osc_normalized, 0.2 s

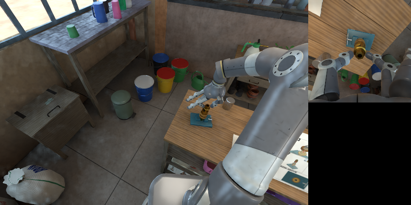R 607 -136 1020, 0 0 -100, -6 100 0, 34, tips 0 -30 176, 30 125 157, 0 28 178, -30 124 157. Base. Head 4 50. Camera 17 162 1723, 64 4 -77, 7 -100 0

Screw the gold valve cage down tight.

[0.000, 0.000, 0.000, 0.000, -0.002, 0.626, 0.55, 0.000, 0.000, 0.000, 0.000, 0.000, 0.000, 0.000, 0.000, 0.000, 0.000, 0.000, 0.000, 0.000, 0.000, 0.000, 0.000, 0.000]
